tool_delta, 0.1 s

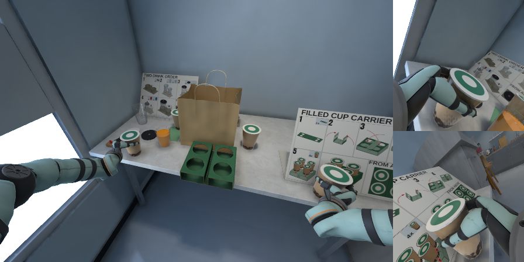R 476 465 351, 23 23 95, 97 0 -24, 72, tips 12 -4 105, 17 81 106, 3 79 105. L -328 461 598, 54 22 81, 83 1 -56, 72, tips 12 4 105, 17 -82 106, 3 -80 105. Base. Head 4 22. Camera 547, -1 57 82, 100 2 0

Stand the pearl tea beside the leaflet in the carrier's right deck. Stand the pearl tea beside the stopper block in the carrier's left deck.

R510497499500500500485t502538499i500476501m500483498 L512505499500500500485t503458498i500527501m500516499 E499500
